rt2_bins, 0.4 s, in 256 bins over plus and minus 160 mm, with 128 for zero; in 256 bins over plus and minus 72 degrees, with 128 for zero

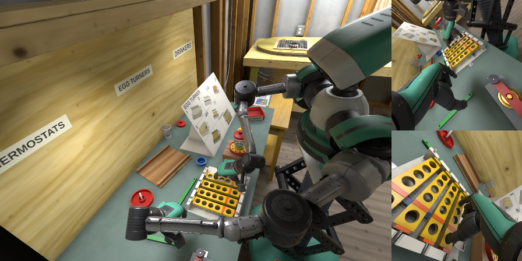R 392 68 36, -7 -23 -97, 97 -26 0, 58, tips 15 -3 124, 15 97 125, 6 43 74, -10 40 66, -22 39 60. L 546 340 114, 0 1 -100, 34 94 1, 46, tips 15 -5 124, 15 -88 125, 6 -44 74, -10 -40 66, -22 -39 59. Base. Camera 397 648 754, 16 -79 -60, -99 -15 -7

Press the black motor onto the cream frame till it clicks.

0 128 128 154 128 128 128 101 128 128 128 128 128 128 128 128 128 128 128 128 128 128 128 128 128 128 128 128 128 134 128 128 128 128 128 128 128 128 128 128 128 128 128 128 128 128 128 128
